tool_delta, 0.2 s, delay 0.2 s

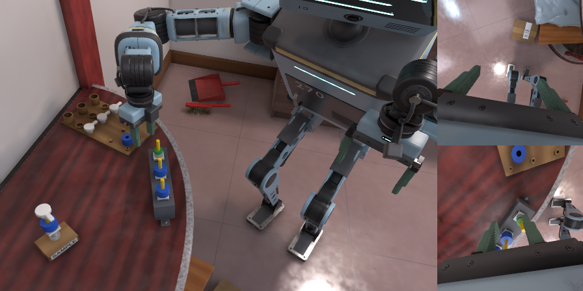R -147 661 689, 0 100 0, 53 0 85, 46. L 349 507 465, 0 100 0, -77 0 63, 110. Base. Camera 805, 6 70 71, 100 -9 0

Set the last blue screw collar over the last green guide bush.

R584533559500500493500 L500500500 B500500500
